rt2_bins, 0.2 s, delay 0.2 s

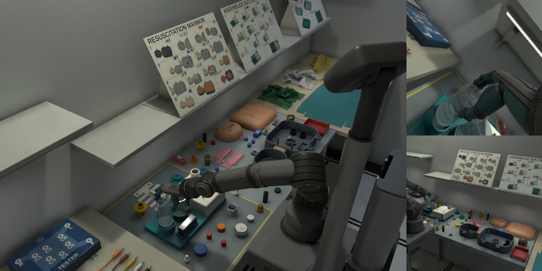R 467 235 151, 31 3 -95, 95 8 31, 47, tips 13 7 105, 20 68 105, 5 67 105. Base. Camera -160 892 1018, 49 -68 -55, -82 -58 0

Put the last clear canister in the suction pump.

0 130 127 126 128 134 128 151 128 128 128 128 128 128 128 128 128 128 128 128
